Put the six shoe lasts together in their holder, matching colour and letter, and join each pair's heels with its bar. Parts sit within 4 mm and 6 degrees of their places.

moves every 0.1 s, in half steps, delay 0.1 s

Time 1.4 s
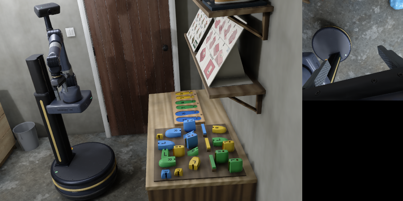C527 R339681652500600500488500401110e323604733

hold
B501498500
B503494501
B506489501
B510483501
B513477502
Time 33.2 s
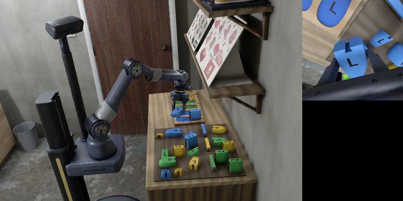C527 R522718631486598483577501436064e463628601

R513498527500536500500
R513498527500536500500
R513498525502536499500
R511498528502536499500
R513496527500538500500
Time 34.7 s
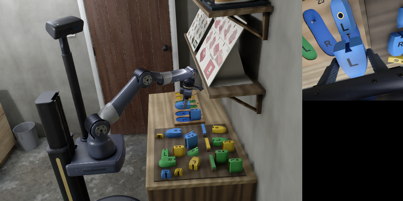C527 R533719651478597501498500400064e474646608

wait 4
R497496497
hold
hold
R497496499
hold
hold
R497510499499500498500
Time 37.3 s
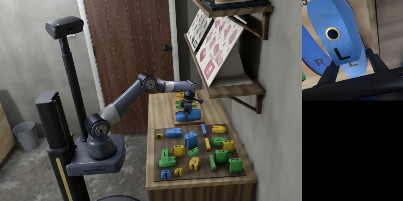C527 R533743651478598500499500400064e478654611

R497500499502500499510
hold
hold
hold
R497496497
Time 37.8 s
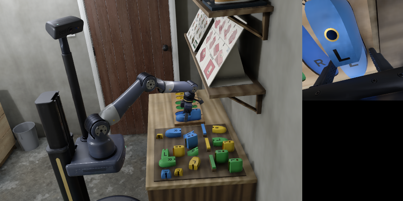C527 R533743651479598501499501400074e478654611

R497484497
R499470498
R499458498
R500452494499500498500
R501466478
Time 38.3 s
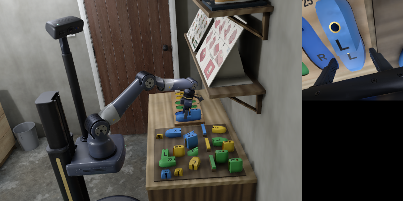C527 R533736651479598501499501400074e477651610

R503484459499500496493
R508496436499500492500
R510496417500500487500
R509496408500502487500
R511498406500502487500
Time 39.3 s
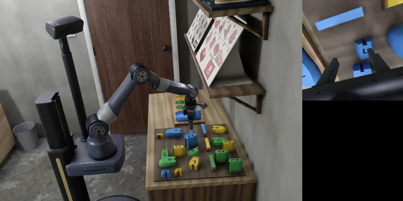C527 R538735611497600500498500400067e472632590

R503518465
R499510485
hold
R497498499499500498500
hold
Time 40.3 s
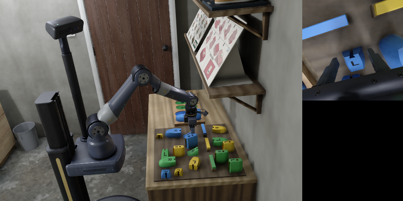C527 R540744604500600500498500400067e474633587

R497520499
R497506499
hold
R497498499500500500460
R499498498500500500460
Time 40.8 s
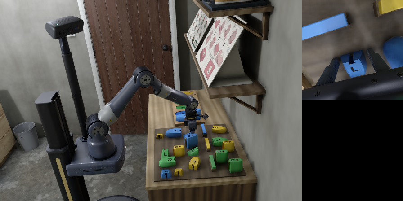C527 R539748604500600500498500400065e476636587

R499498498500500500460
R497498499500500500460
R497498499500500500490
R497498499500500500490
R497498499500500500490
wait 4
R500484500
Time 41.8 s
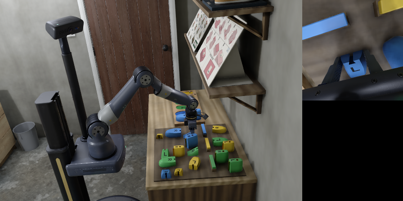C527 R539748604500600500498500400050e476636587

R499466504
R499442523
R499424542
R499420561
R499426572
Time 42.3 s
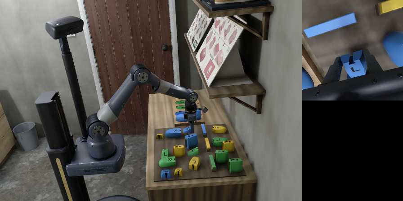C527 R540737610500600500498500400050e472632589

R500434582
R501446584
R501466590
R499486593502498499500
R501496590
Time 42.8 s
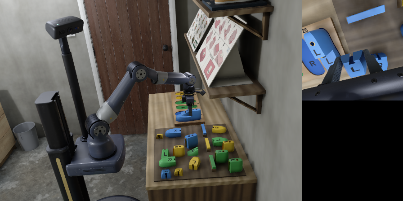C527 R540721635500600499498499400050e469634601

R499500578
R498502558
R500504532
R499504511
hold
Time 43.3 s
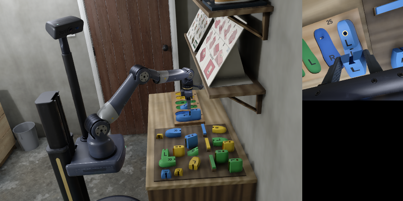C527 R541722651500600500498500400050e471641608

hold
hold
R497510497
R497522497
R497528497
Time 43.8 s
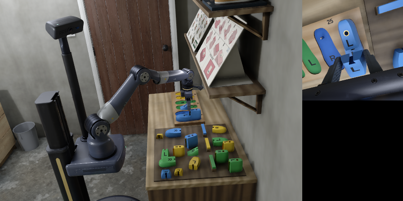C527 R540725651500600500499500400050e471642608

R497528497
R497526499
R499524498
R499526498
R499530498
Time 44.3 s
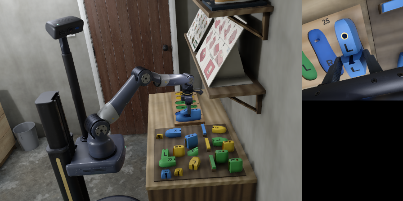C527 R540733651500600500498500400050e473644609

R497526499
R497516499
hold
R499500498
hold
hold
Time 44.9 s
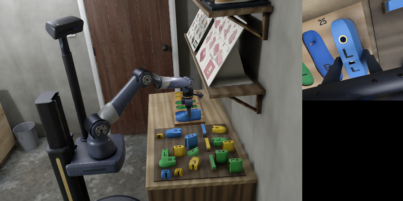C527 R540737651500600500498500400050e474646610

R497500497500500500512
hold
R499498498
hold
R497490499
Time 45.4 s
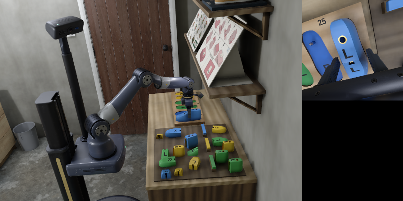C527 R540737651500600500498500400062e474646610

R497476499
R499458498
R499442498
R502446487
R507464470
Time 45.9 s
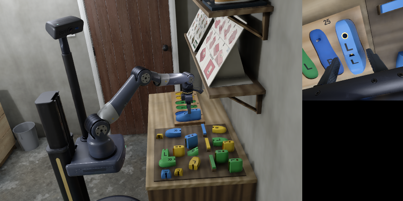C527 R540728651500600500499500400062e472643609

R516482446499500498500
R524494420499500496500
R529496404501500496500
R530498399501500496500
R531498399500498494500
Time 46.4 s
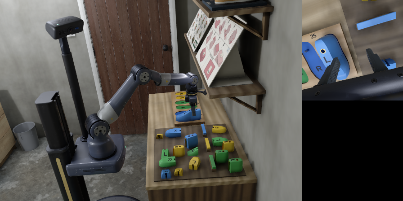C527 R547724632503600500498500400062e473638600

R531500397
R531498397498500494500
R531498399500500494500
R531498399501500496500
R533498396501500496500
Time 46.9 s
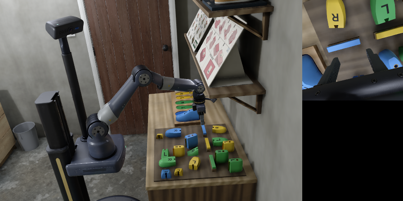C527 R557724601508600500499500400062e476634584

R531498399498500494500
R530498399498500494500
R530498399501500496500
R531498397501500496500
R531498399500500494500
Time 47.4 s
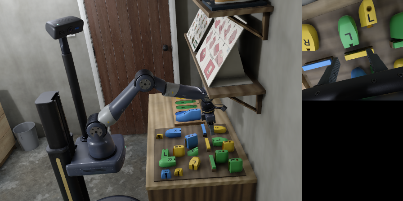C527 R565724574512599500500500400062e479637571

R533498398500500494500
R531498399498500494500
R531498399498500494500
R531498399
R531498397501500496500
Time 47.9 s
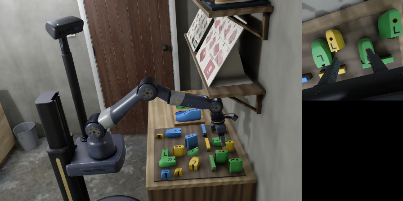C527 R573724549516599500500500400062e483642561

R531504403500500494500
R527512411
R523520429499500496500
R514524453
R505518477
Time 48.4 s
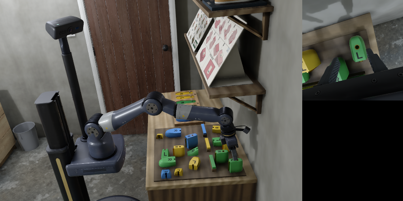C527 R581728525520598500500500400062e488656548

hold
R500498500
hold
hold
R499516498501502497500
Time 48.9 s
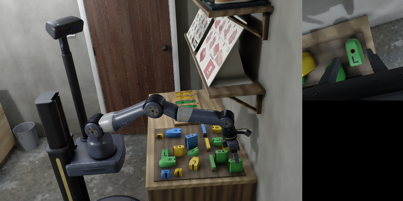C527 R582729524520598500500500400062e489659546

R503536495501504497500
R501554496
R499560498
R498552501
R498534501500502500460
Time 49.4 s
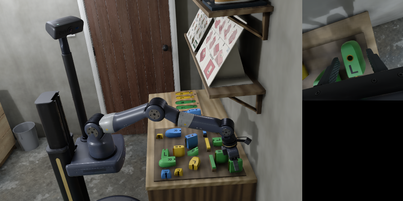C527 R582742523521598500498500400062e491663545

R498516501499502498460
R496506501499500498460
R498500501500500500460
R498498501500500500490
R498498501500500500490
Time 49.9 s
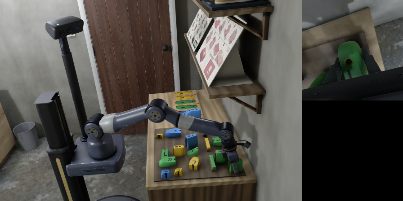C527 R582745523521598499497500400046e491665545

R498498501500500500490
hold
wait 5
R499498503
hold
hold
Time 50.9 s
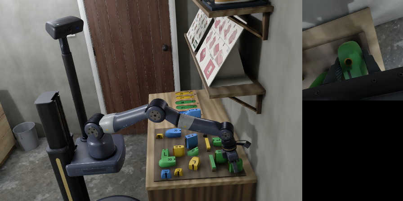C527 R582745523521598499497500400046e491665546

hold
R498482501
R498464501
R493438511
R487418525
R480412549
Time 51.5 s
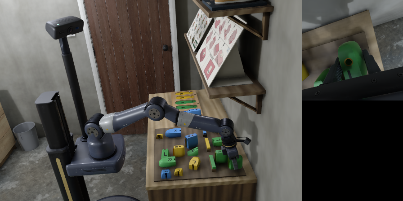C527 R581736525521598499497500400046e489657547

R474420566
R465436579500498500500
R462450589
R462472593
R462488595
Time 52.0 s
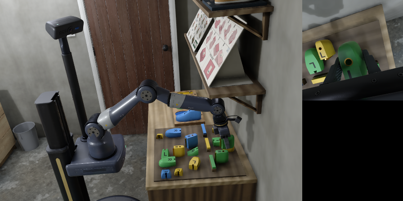C527 R575720543522598499498500400046e481641556

R460498596
R460498594
R460496594
R460496596
R460498596502498499500
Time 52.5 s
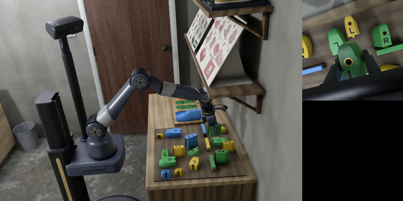C527 R563718572522598499498500400046e472629571

R460498594
R462498587
R467498577
R477500556
R484504535
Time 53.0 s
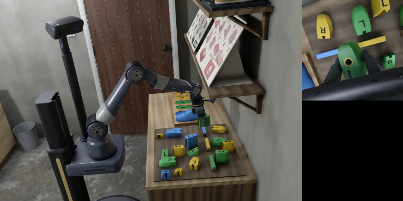C527 R555719594522598500499500400046e467625580

R492504513
hold
hold
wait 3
R497498497
hold
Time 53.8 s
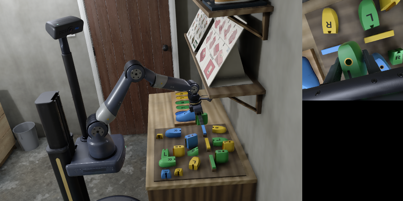C527 R553720598522598500499500400046e466625582

hold
R499496498
hold
B500502500
B500509500
B500520500
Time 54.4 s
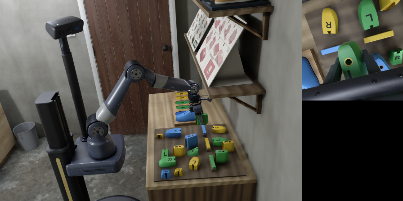C527 R553720598522598500499500400046e466625582

R497498503 B499530500
B499539500
B499547499
B500555499
B499560500
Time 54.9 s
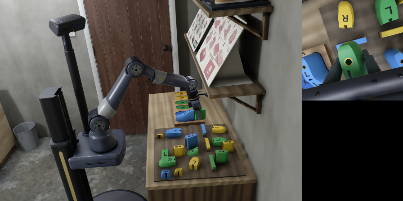C527 R553720615522598500499501400046e466625599

B499564500
B499567500
B499567500
B499567499
B499565499
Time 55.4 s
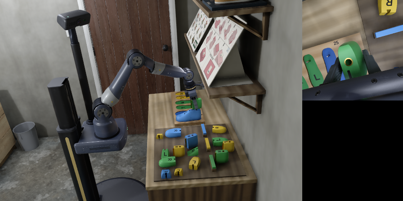C527 R552720651522598500499500400046e466625634

B499560500
B499555500
B499549500
B499541500
B500531500
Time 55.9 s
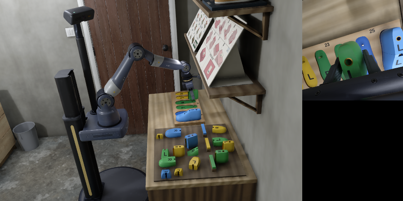C527 R552720683522598500498500400046e465625666

B500522499
B500512500
hold
hold
hold
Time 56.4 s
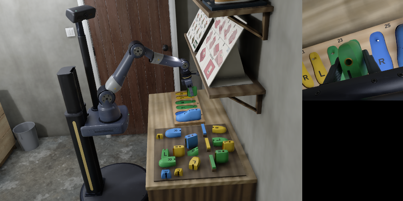C527 R552720693522598500498500400046e465625676

hold
hold
hold
R497510499
R497524499
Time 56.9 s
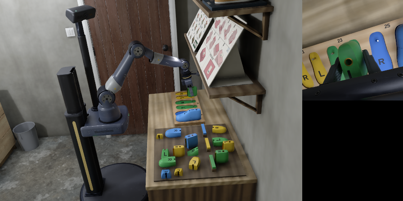C527 R552720693522598500498500400046e465625676

R496540499
R496546499
R494542500498500501500
R496530499
R497526499
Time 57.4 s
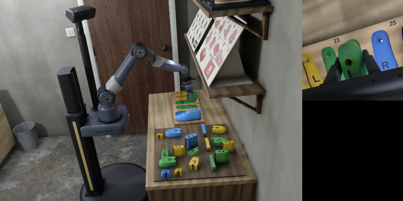C527 R551731693521598499498500400046e469629678

R497526499
R497528499
R497528499
R497528499
R497522499
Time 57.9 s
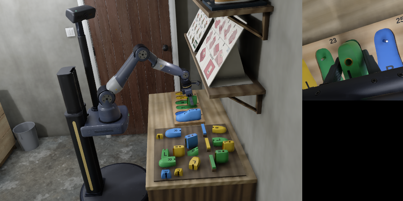C527 R551738693521598499498499400046e472632678

R497518499
R497514499
hold
hold
R497500499500500500512
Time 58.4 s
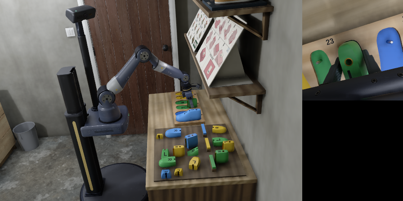C527 R551743693522598499498499400046e474634679

hold
hold
hold
R499496498
R499482498
